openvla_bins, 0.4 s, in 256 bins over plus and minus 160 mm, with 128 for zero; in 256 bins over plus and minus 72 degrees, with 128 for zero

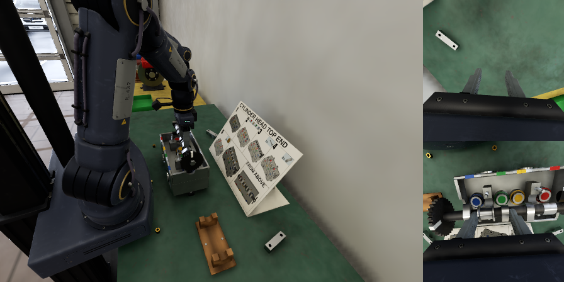R -102 -8 723, -5 82 57, -34 -56 76, 61. L -152 -236 1052, -5 81 58, -99 -13 10, 46. Base. Camera 629, 5 -81 -58

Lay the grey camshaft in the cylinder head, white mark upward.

127 140 136 129 128 129 108 128 128 128 128 128 128 106 128 128 128
